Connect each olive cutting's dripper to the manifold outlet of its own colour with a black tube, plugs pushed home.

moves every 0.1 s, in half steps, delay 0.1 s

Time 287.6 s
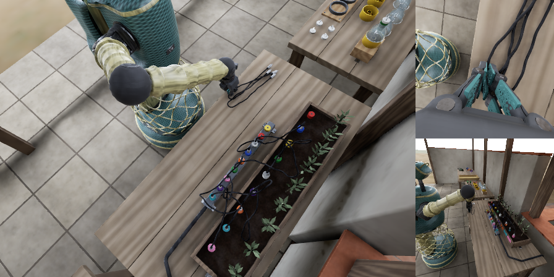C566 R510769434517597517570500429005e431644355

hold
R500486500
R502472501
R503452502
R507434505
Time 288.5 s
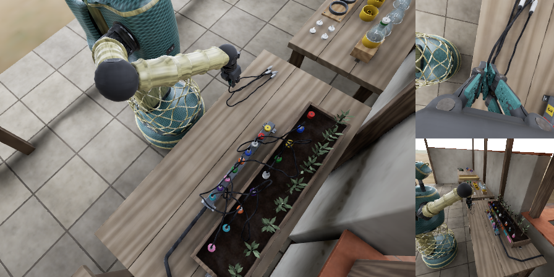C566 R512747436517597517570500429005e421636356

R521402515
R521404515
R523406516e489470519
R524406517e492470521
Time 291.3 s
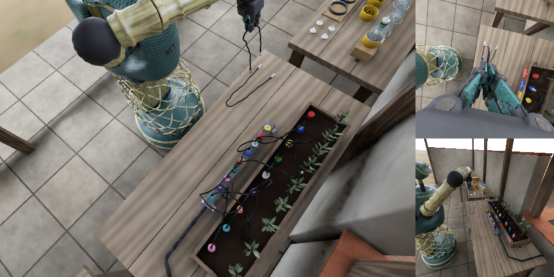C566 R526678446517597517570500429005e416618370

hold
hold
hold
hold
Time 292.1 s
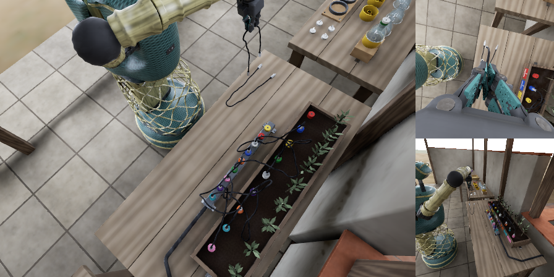C566 R526678446517597517570500429005e416618370

hold
hold
hold
hold
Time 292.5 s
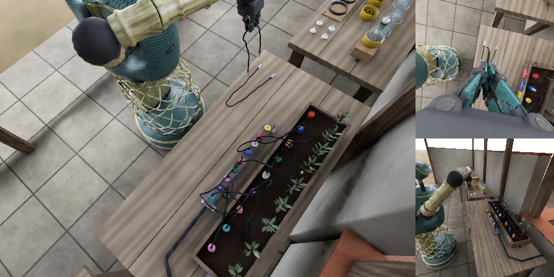C566 R526678446517597517570500429005e416618370

hold
hold
hold
hold
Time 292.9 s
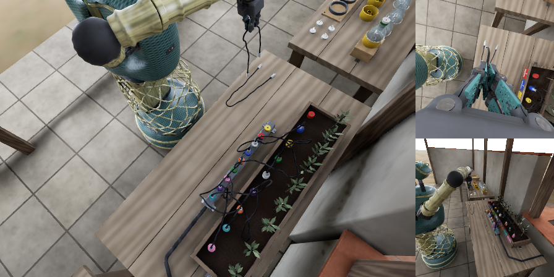C566 R526678446517597517570500429005e416618370

hold
hold
R501500498
R507500490
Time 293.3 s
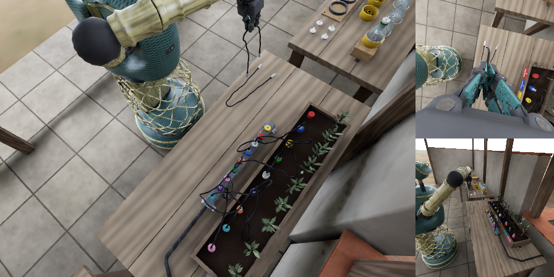C566 R526678446517597517570500429005e416618369

R512502479
R519506467
R524506456
R528508447500498500500
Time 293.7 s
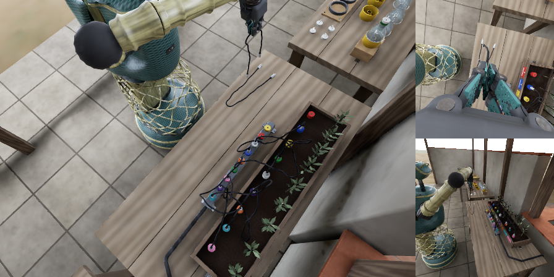C566 R530679439517597518570500429005e417621367

R532508442500496500500
R539510432500494500500
R542512421500492500500
R530520413500492497500
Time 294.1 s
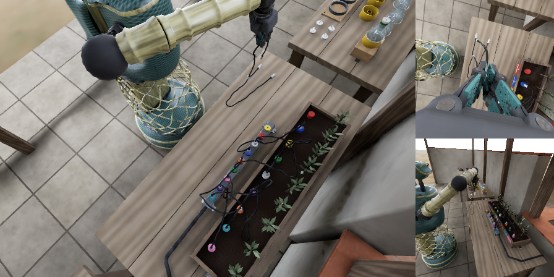C566 R538681425516597519574501432005e420628362

R514526409498494499500
R501530410498494499500
R496530413
R486534416500498500500e470526466
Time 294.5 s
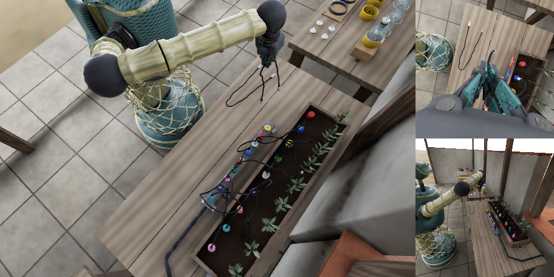C566 R539687405516597519577500436005e417636353

R474536420
R452538429
R435542436500498500500
R422542444500494500500
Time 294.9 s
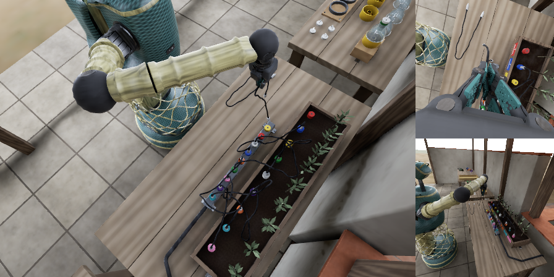C566 R530696389516597520577500436005e405642345

R415542454500492500500
R410540460500492500500
R409540462502490501500
R411544459502490501500
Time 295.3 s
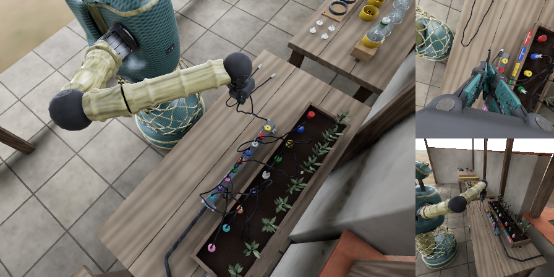C566 R510705379516597521581500441005e385651336

R415550457502490501500
R416552459503488500500
R418552461501486498500
R423556460501490498500
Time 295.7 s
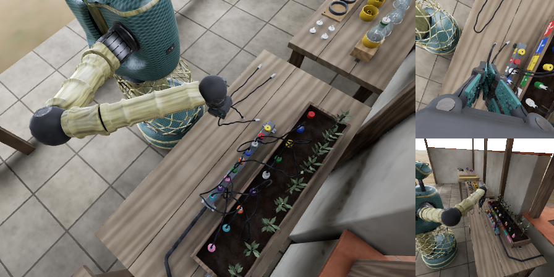C566 R492716370515596524586499449005e366663331

R431562455504496498500
R439570451
R445578446503500500500
R452580446503500500500
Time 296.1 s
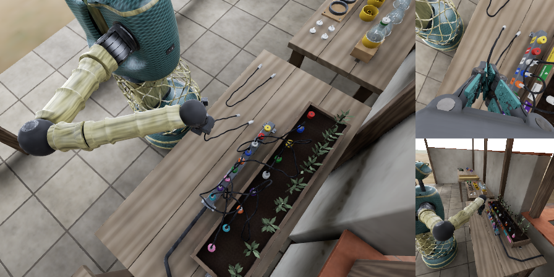C566 R478732359516595526587499450005e350676329

R456582449501500498500
R457576457501502498500
R459570468500504500500
R466564476500508500500
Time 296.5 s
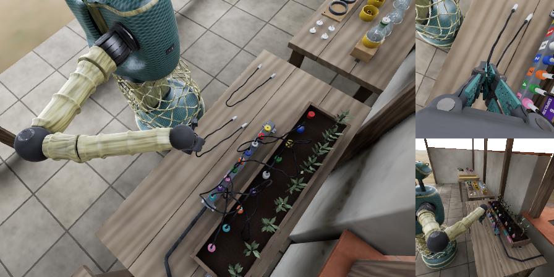C566 R469749349517594528586499449005e339687329

R471560482499510502500
R475554487499508502500
R478548489500506500500
R482534494
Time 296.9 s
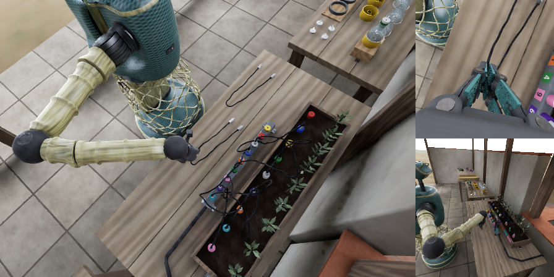C566 R463761345519595527583500444005e333692330

R484524501
R489516505
R491512506
R495508504
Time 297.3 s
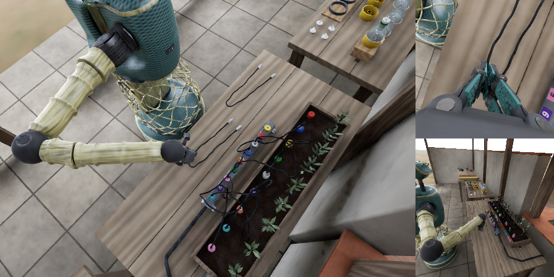C566 R460765346519595527583499444005e330695330

R498504503
hold
hold
hold
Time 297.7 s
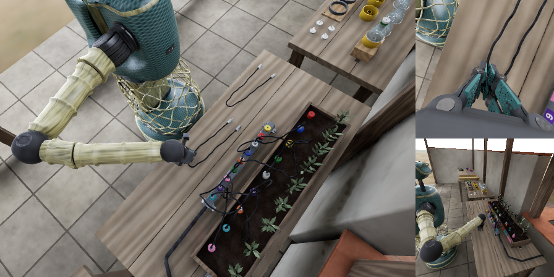C566 R460766346519595527583500444005e330695330

R500500500500500500521
hold
hold
hold
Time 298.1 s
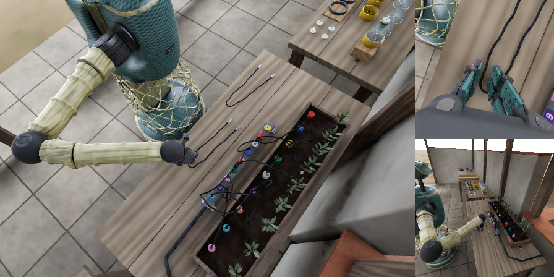C566 R460766346519595527583500444026e330695330

R500496503
R500488503
R502478501
R500470500
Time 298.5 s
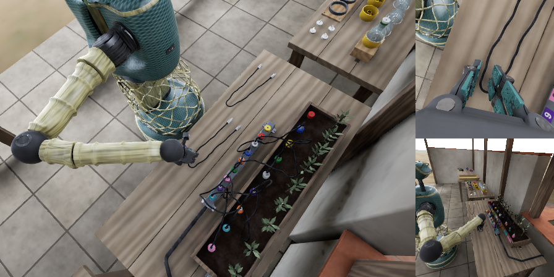C566 R460764346519595527583499444026e330695331

R500470500
R500476503
R502486501
R502494501
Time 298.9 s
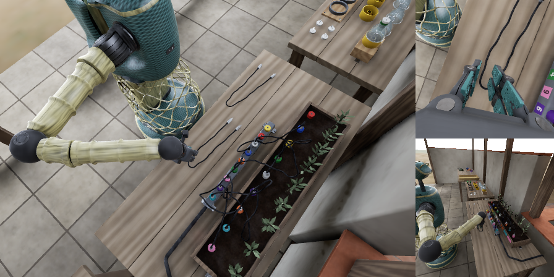C566 R460759346519595527583499444026e329694331

hold
hold
R503488502
R507476505499504502500
R516468512499516502500
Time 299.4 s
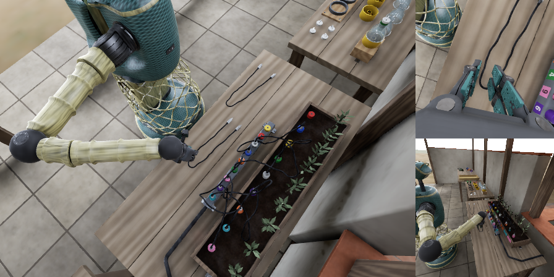C566 R460757346519595527583500444026e330693331

R529464518497532500500
R538468522495550504500e521480495
R541476525497564505500
R540484526497568505500
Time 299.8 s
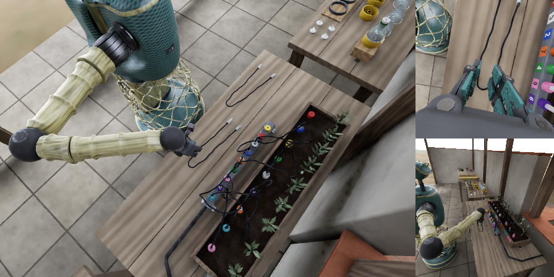C566 R467750350523596518563500422026e334688330

R541486525497570505500
R539490525498570506500
R539494525498570506500
R539496525500572507500
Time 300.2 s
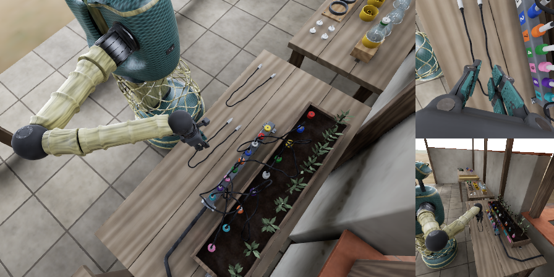C566 R475748355524597504515500401026e346678329

R538496522500572507500
R536498521501570506500e575456502
R535500523502570504500e575460505
R535502523504572505500e579460507
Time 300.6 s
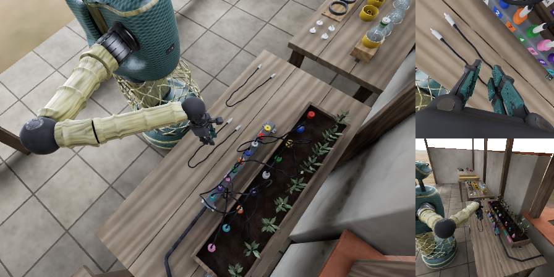C566 R483748360518598492463500407026e362667329

R537502524504572505500
R536502526504570505500
R534504524505570503500
R535506523505570503500
